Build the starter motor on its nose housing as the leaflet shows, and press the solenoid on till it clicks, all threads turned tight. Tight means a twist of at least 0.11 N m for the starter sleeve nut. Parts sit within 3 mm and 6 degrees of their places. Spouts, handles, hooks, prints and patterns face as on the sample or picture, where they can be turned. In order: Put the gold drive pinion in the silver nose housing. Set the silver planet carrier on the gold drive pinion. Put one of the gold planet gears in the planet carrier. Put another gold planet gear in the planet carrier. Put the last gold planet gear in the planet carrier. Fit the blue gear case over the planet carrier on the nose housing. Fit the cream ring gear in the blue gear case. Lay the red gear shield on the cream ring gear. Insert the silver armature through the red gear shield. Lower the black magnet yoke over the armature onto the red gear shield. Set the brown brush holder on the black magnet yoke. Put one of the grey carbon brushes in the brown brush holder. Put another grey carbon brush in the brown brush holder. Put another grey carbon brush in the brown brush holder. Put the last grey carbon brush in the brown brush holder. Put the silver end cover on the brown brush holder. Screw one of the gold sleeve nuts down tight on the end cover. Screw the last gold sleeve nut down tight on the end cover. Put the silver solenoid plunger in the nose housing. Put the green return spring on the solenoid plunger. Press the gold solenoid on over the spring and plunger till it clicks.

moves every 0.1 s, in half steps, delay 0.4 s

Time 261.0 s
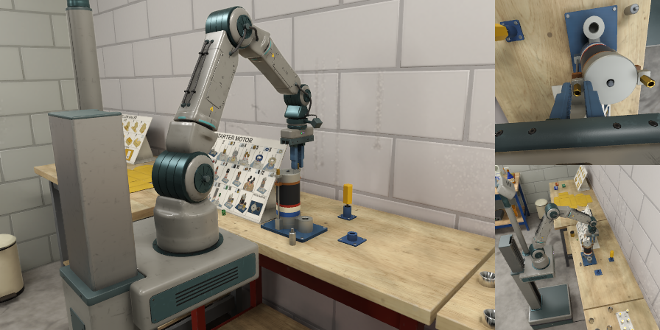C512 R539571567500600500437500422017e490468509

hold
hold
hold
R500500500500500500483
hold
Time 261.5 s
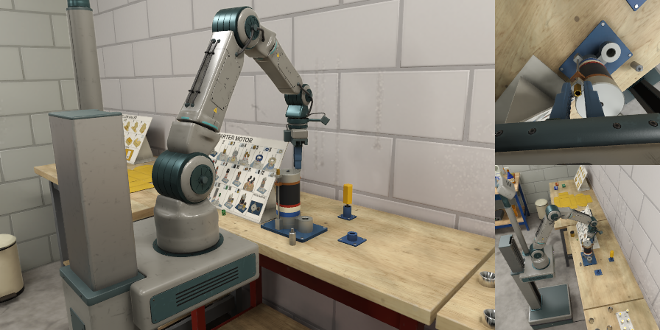C512 R539571567500600500502500400017e493468507

hold
hold
R500500500500524500500
R500500500500568500500
R500500500500598500500
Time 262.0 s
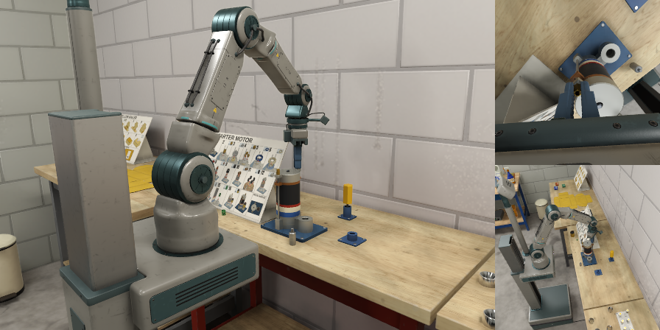C512 R539571567500600500502500400009e493468507

R500500500500608500500
R500500500500610500500
R500500500500610500500e477502519
R500500500500610500500
R500500500500610500500
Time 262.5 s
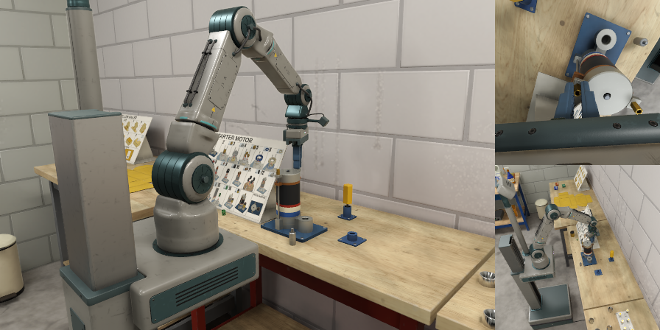C512 R539571567500600500436500423009e491468509

R500500500500610500500
R500500500498610501500
R500500500498610501500
R500500500500608500500
R500500500500608500500
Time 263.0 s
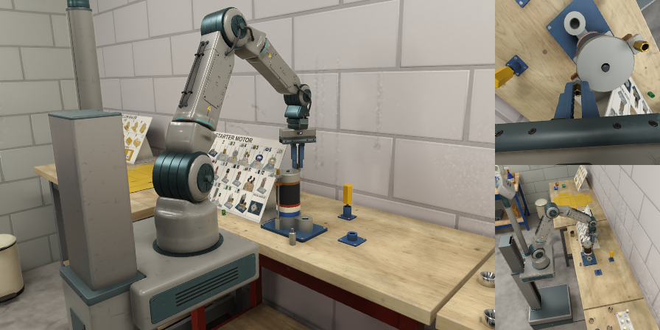C512 R539571567500600501401500514009e485469513

R500500500500610500500e476508524
R500500500498610501500
R500500500498610501500
R500500500500610500500
R500500500500610500500
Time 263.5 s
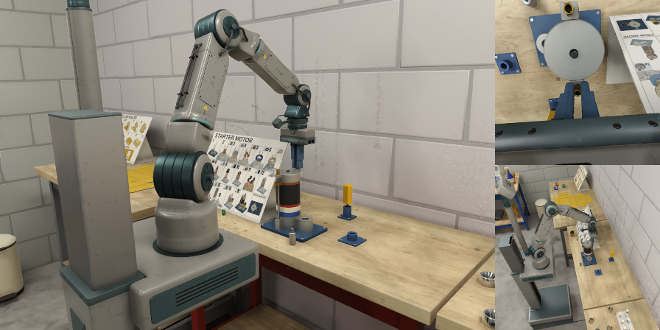C512 R539571567500600501458500591009e480470518

R500500500500610500500
R500502500500610500500
R500502500500610500500e472518530
R500502500500610500500
R500502500500610500500
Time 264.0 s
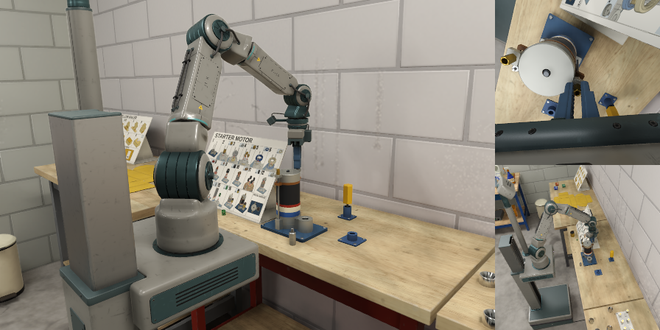C512 R539571567500600500555500584009e475472523

R500502500500608500500
R500502500498608501500
R500502500498610501500
R500500500500586500500
R500500500500544500500
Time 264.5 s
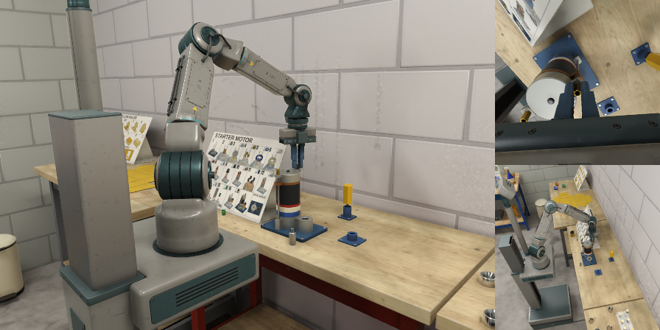C512 R539571567500600501600500509009e468477530

hold
hold
R500500500500498500510
R500500500500498500508
R500500497500492500500e498502504
